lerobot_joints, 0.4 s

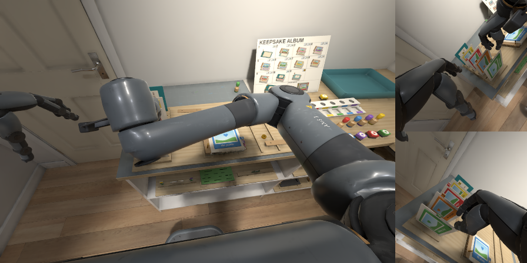R joints 73 27 -67 128 41 -110 97, 431 94 226, 5 -1 -100, 100 7 5, 14, tips 17 31 124, 25 62 125, 6 62 125, -13 40 67. L joints 67 146 -64 136 -48 46 164, 372 295 307, 0 1 -100, -94 34 0, 96, tips 17 13 122, 29 -106 123, 6 -107 125, -18 -107 121. Torso joints 675. Base. Head -8 52. Camera 125 -10 573, 61 -9 -79, -14 -99 0
{"right_j1.pos": 73.2, "right_j2.pos": 27.1, "right_j3.pos": -66.7, "right_j4.pos": 127.9, "right_j5.pos": 41.4, "right_j6.pos": -110.1, "right_j7.pos": 97.1, "right_grip.pos": 15, "right_thumb_x.pos": 16.6, "right_thumb_y.pos": 31.4, "right_thumb_z.pos": 123.8, "right_index_x.pos": 24.9, "right_index_y.pos": 62.1, "right_index_z.pos": 124.8, "right_middle_x.pos": 5.6, "right_middle_y.pos": 61.7, "right_middle_z.pos": 124.7, "right_ring_x.pos": -13.1, "right_ring_y.pos": 40.4, "right_ring_z.pos": 66.6, "left_j1.pos": 66.8, "left_j2.pos": 145.7, "left_j3.pos": -64.0, "left_j4.pos": 136.3, "left_j5.pos": -48.4, "left_j6.pos": 46.0, "left_j7.pos": 163.8, "left_grip.pos": 100, "left_thumb_x.pos": 16.9, "left_thumb_y.pos": 12.7, "left_thumb_z.pos": 121.9, "left_index_x.pos": 29.1, "left_index_y.pos": -106.0, "left_index_z.pos": 123.5, "left_middle_x.pos": 5.6, "left_middle_y.pos": -107.0, "left_middle_z.pos": 124.6, "left_ring_x.pos": -18.0, "left_ring_y.pos": -107.0, "left_ring_z.pos": 121.0, "t1.pos": 675.3, "forward.pos": 0.0, "left.pos": 0.0, "turn_left.pos": 0.0, "pan.pos": -7.9, "tilt.pos": 51.9}

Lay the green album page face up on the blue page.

{"right_j1.pos": 79.6, "right_j2.pos": 24.1, "right_j3.pos": -69.9, "right_j4.pos": 124.5, "right_j5.pos": 45.8, "right_j6.pos": -111.0, "right_j7.pos": 105.4, "right_grip.pos": 15, "right_thumb_x.pos": 17.3, "right_thumb_y.pos": 31.1, "right_thumb_z.pos": 123.6, "right_index_x.pos": 25.2, "right_index_y.pos": 61.4, "right_index_z.pos": 124.7, "right_middle_x.pos": 5.6, "right_middle_y.pos": 61.3, "right_middle_z.pos": 124.6, "right_ring_x.pos": -13.4, "right_ring_y.pos": 39.8, "right_ring_z.pos": 65.9, "left_j1.pos": 66.9, "left_j2.pos": 145.7, "left_j3.pos": -63.8, "left_j4.pos": 136.2, "left_j5.pos": -48.2, "left_j6.pos": 46.3, "left_j7.pos": 163.8, "left_grip.pos": 100, "left_thumb_x.pos": 16.8, "left_thumb_y.pos": 12.6, "left_thumb_z.pos": 122.0, "left_index_x.pos": 29.1, "left_index_y.pos": -106.0, "left_index_z.pos": 123.5, "left_middle_x.pos": 5.6, "left_middle_y.pos": -106.9, "left_middle_z.pos": 124.6, "left_ring_x.pos": -18.0, "left_ring_y.pos": -107.0, "left_ring_z.pos": 121.0, "t1.pos": 673.6, "forward.pos": 0.0, "left.pos": 0.0, "turn_left.pos": 0.0, "pan.pos": -8.0, "tilt.pos": 51.9}
